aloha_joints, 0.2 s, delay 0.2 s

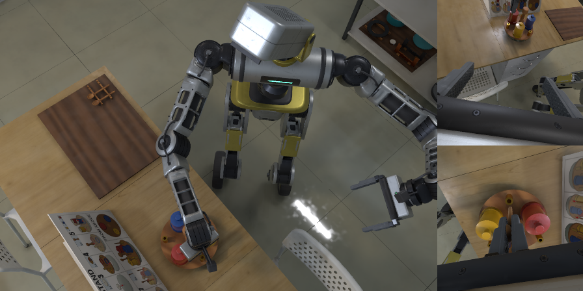R joints 68 19 -54 54 -124 99 -19, 586 -191 169, 0 0 -100, 71 -70 0, 6. L joints 59 60 -31 93 -66 89 -43, 467 249 380, 16 -75 -65, -97 -24 4, 110. Torso joints 433. Base. Camera 864 -127 1511, -43 -3 -90, -10 99 2
[1.027, 1.048, -0.536, 1.631, -1.150, 1.547, -0.746, 1.00, 1.194, 0.327, -0.945, 0.949, -2.158, 1.730, -0.330, 0.06, 0.433, 0.000, 0.000, 0.000]

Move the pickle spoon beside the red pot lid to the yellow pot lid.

[1.026, 1.048, -0.536, 1.631, -1.150, 1.547, -0.747, 1.00, 1.190, 0.302, -0.954, 0.915, -2.169, 1.702, -0.324, 0.00, 0.433, 0.000, 0.000, 0.000]
